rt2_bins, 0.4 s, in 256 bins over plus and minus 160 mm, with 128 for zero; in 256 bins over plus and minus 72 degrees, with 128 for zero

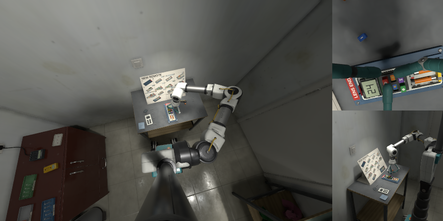R 441 -148 46, -1 1 -100, -80 60 1, 20, tips 0 -17 167, 14 8 167, -14 8 168. Base. Camera 47 -15 1073, 36 -5 -93, -14 -99 0

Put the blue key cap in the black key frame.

0 142 109 134 128 127 195 225 128 128 128 128 128 128 128 128 128 128 128 128
